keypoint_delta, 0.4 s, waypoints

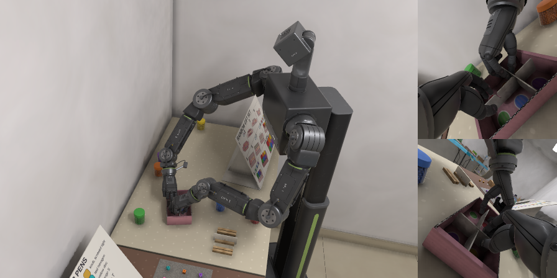R -78 1301 1302, 4 98 -21, 14 -21 -97, 0, tips 13 33 104, 20 46 106, 5 45 105, -9 36 47, -18 35 43. L -49 1295 1235, -7 100 2, 100 7 -2, 20, tips 13 -23 104, 20 -56 106, 5 -56 105, -8 -34 55, -18 -33 50. Base. Camera 1335, 4 59 81, 100 -6 0

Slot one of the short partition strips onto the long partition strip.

R500487500497503519503495482t500490500i500510500m500510500r500499503l500499503 L509467495506502497491500507t500504500i500496500m500496500r500500499l500500499 B500500499
